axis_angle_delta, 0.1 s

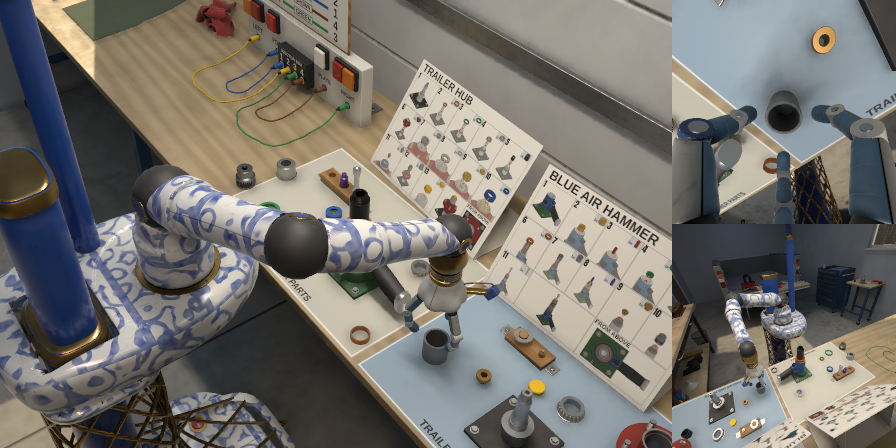R 430 -338 85, 1 0 -100, -95 -30 -1, 71, tips 0 -43 146, 38 22 146, -38 21 146. Base. Camera -284 -983 1231, 43 59 -68, 81 -58 0

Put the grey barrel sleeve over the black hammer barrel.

position: 0.1 0.0 -2.4; rotation: -0.02 -0.11 -0.99 0.5; gripper: 7.1; thumb: 0.0 0.1 0.0; index: 0.0 0.0 0.0; middle: 0.0 0.0 0.0
base: 0.0 0.0 0.0
